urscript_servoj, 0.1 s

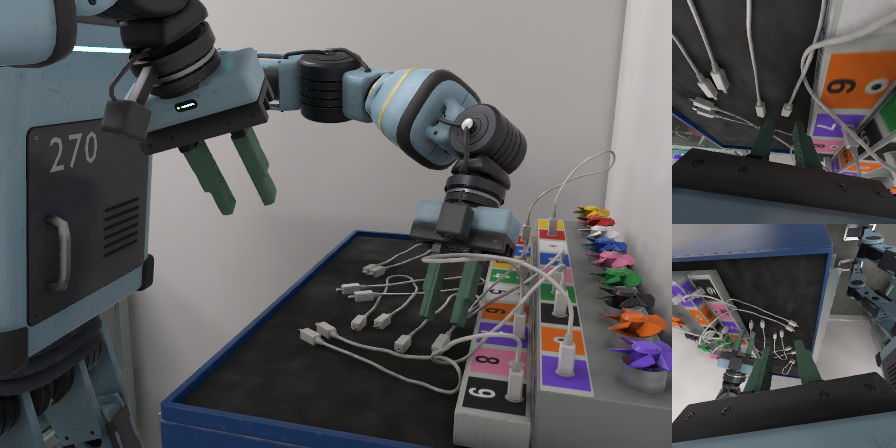R joints 109 67 -87 130 -78 67 -33, 363 -196 198, 22 45 -87, -96 -5 -27, 30. L joints 95 2 -104 47 -51 68 -76, 538 -54 46, -17 -48 -86, 94 -35 1, 26. Torso joints 518. Base. Camera 575 -730 310, -22 94 -24, 97 23 0
servoj([1.8993, 1.1779, -1.5255, 2.2697, -1.3564, 1.1750, -0.5816]) # right
rq_move(185) # right
servoj([1.6634, 0.0340, -1.8179, 0.8129, -0.8888, 1.1834, -1.3193]) # left
rq_move(195) # left
set_torso([0.518])
set_base([0.000, 0.000, 0.0000])

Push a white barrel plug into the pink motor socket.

servoj([1.8995, 1.1754, -1.5259, 2.2690, -1.3574, 1.1754, -0.5795]) # right
servoj([1.6980, -0.0325, -1.8935, 0.7881, -0.9596, 1.2001, -1.2442]) # left
set_base([0.000, 0.000, -0.0001])
